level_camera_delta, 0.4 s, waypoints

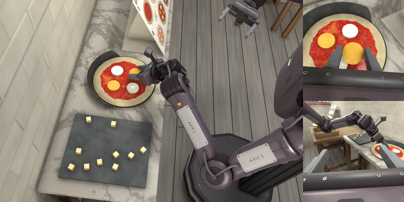R 385 691 785, -58 7 -81, -82 -10 57, 110. L 18 834 648, -59 67 46, 62 1 79, 46. Base. Camera 905, 8 85 53, 100 -9 0

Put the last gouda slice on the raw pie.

R500500500500500500500 L499539534501503500496 B500500500
